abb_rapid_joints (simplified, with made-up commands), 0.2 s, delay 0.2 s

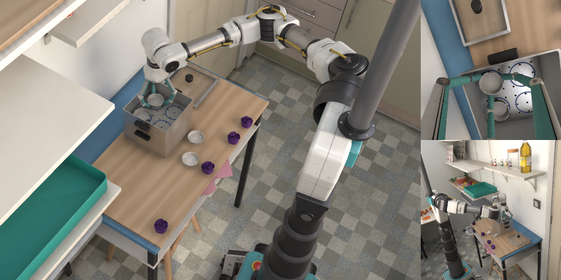R joints 68 43 -80 97 68 -89 -73, 614 -244 122, 5 -7 -100, -59 80 -9, 52, tips 0 -32 200, 28 17 199, -27 16 200. Torso joints 440. Base. Camera 53 949 1640, 17 -58 -79, -92 -38 8
MoveAbsJ [67.9,42.9,-79.5,96.6,68.1,-88.7,-73.3], v10, fine, tool0;
g_MoveTo 51.6;
Set_thumb [0.0,-32.3,199.6];
Set_index [28.2,16.8,199.3];
Set_middle [-27.2,15.8,199.5];
Set_torso [439.6];
Set_base [0.0,0.0,0.0];

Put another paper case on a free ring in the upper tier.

MoveAbsJ [67.8,42.9,-79.5,96.6,68.1,-88.6,-73.3], v10, fine, tool0;
g_MoveTo 50.7;
Set_thumb [0.0,-33.3,199.6];
Set_index [27.4,16.7,199.4];
Set_middle [-27.2,15.2,199.6];
